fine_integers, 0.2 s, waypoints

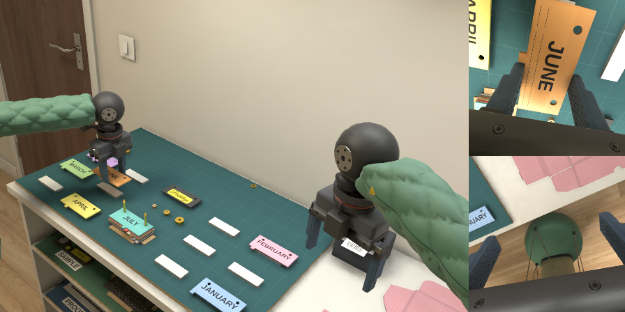R 651 -85 1091, 0 0 -100, 0 -100 0, 110. L 597 642 888, 0 0 -100, 98 21 0, 49. Camera 144 -369 1606, 58 64 -51, 77 -64 6
65079,-8509,109055,31392,-6,-37,11000,59720,64241,88782,19760,24381,-4,4902

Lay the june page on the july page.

65082,-8462,109056,31405,-4,-20,11000,58804,59824,90334,19841,24312,11,4421
